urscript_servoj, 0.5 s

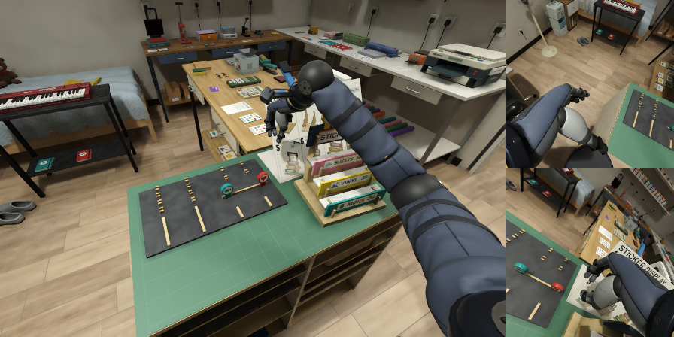R joints 60 42 -34 94 50 -89 24, 630 -280 212, 1 2 -100, 100 8 1, 23, tips 15 28 124, 24 66 125, 6 66 125, -10 40 66, -22 39 59. L joints 72 93 -28 130 100 -95 108, 376 333 361, 24 -58 -78, -59 -72 36, 96, tips 15 12 123, 21 -106 124, 4 -106 125, -13 -107 122, -28 -104 102. Torso joints 703. Base. Head -20 41. Camera 129 -28 572, 71 -25 -66, -34 -94 0
servoj([1.0430, 0.7320, -0.5877, 1.6395, 0.8696, -1.5620, 0.4259]) # right
rq_move(194) # right
set_thumb([0.015, 0.028, 0.124]) # right
set_index([0.024, 0.066, 0.125]) # right
set_middle([0.006, 0.066, 0.125]) # right
set_ring([-0.010, 0.040, 0.066]) # right
set_little([-0.022, 0.039, 0.059]) # right
servoj([1.2582, 1.6310, -0.4912, 2.2775, 1.7523, -1.6638, 1.8783]) # left
rq_move(0) # left
set_thumb([0.015, 0.012, 0.123]) # left
set_index([0.021, -0.106, 0.124]) # left
set_middle([0.004, -0.106, 0.125]) # left
set_ring([-0.013, -0.107, 0.122]) # left
set_little([-0.028, -0.104, 0.102]) # left
set_torso([0.703])
set_base([0.000, 0.000, 0.0000])
set_head([-0.3453, 0.7203])

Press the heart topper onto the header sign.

servoj([0.9200, 0.6689, -0.7251, 1.6312, 0.6867, -1.4227, 0.4816]) # right
set_index([0.023, 0.066, 0.125]) # right
set_middle([0.007, 0.066, 0.125]) # right
set_ring([-0.010, 0.040, 0.065]) # right
set_little([-0.021, 0.039, 0.059]) # right
servoj([1.2576, 1.6333, -0.4925, 2.2776, 1.7529, -1.6607, 1.8771]) # left
set_base([0.000, 0.000, 0.0001])
